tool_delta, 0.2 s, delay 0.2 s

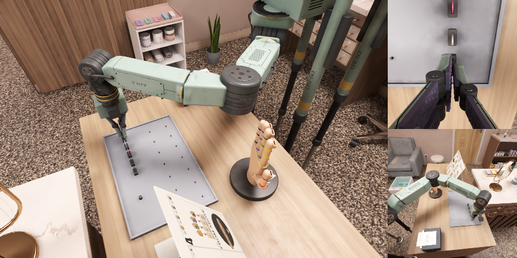R -260 603 549, 0 100 -1, -91 0 -42, 1. Base. Camera 658, -3 74 67, 100 3 0

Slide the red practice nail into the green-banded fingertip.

R529473426501500504499 B500500500
